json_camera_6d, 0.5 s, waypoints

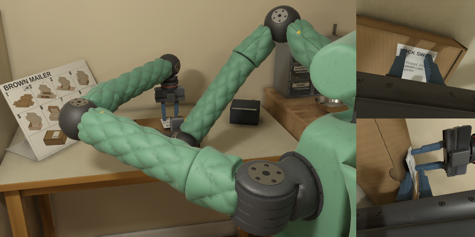R -16 25 1526, -16 -28 95, -4 -96 -29, 12. L -31 -6 1610, 2 92 39, 99 -8 14, 36. Camera 698, -2 -92 -38
{"right": {"position": [-0.016, 0.025, 1.526], "rotation": [-0.987, 0.081, -0.141, -0.038, -0.957, -0.288], "gripper": 0.012}, "left": {"position": [-0.031, -0.006, 1.610], "rotation": [-0.165, -0.379, 0.910, 0.986, -0.082, 0.145], "gripper": 0.036}}

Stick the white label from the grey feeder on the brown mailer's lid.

{"right": {"position": [-0.013, 0.027, 1.506], "rotation": [-0.987, 0.084, -0.139, -0.041, -0.957, -0.288], "gripper": 0.013}, "left": {"position": [-0.031, -0.002, 1.611], "rotation": [-0.167, -0.376, 0.912, 0.986, -0.084, 0.146], "gripper": 0.036}}
